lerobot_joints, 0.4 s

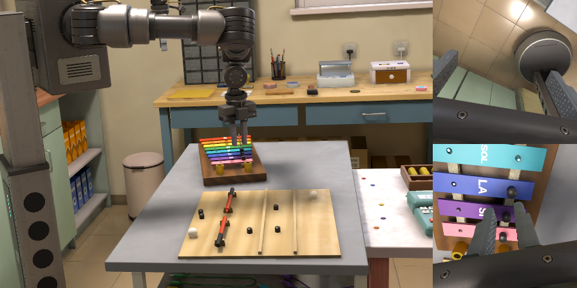R joints 86 31 -109 99 -70 -7 -108, 506 -232 896, 1 -1 -100, 100 -7 1, 23. L joints 130 38 -124 109 -73 26 136, 498 309 1155, 0 0 -100, -34 -94 0, 110. Torso joints 810. Base. Camera -386 -1871 1413, 43 86 -27, 89 -46 -7
{"right_j1.pos": 86.5, "right_j2.pos": 30.5, "right_j3.pos": -109.1, "right_j4.pos": 99.3, "right_j5.pos": -70.2, "right_j6.pos": -7.1, "right_j7.pos": -108.0, "right_grip.pos": 21, "left_j1.pos": 129.6, "left_j2.pos": 37.9, "left_j3.pos": -124.1, "left_j4.pos": 109.3, "left_j5.pos": -72.7, "left_j6.pos": 26.0, "left_j7.pos": 136.2, "left_grip.pos": 100, "t1.pos": 810.1, "forward.pos": 0.0, "left.pos": 0.0, "turn_left.pos": 0.0}

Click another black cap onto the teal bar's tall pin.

{"right_j1.pos": 87.9, "right_j2.pos": 44.4, "right_j3.pos": -111.9, "right_j4.pos": 115.9, "right_j5.pos": -69.8, "right_j6.pos": -11.9, "right_j7.pos": -106.6, "right_grip.pos": 21, "left_j1.pos": 129.6, "left_j2.pos": 38.0, "left_j3.pos": -124.2, "left_j4.pos": 109.1, "left_j5.pos": -72.7, "left_j6.pos": 26.0, "left_j7.pos": 136.0, "left_grip.pos": 100, "t1.pos": 809.8, "forward.pos": 0.1, "left.pos": 0.0, "turn_left.pos": 0.0}
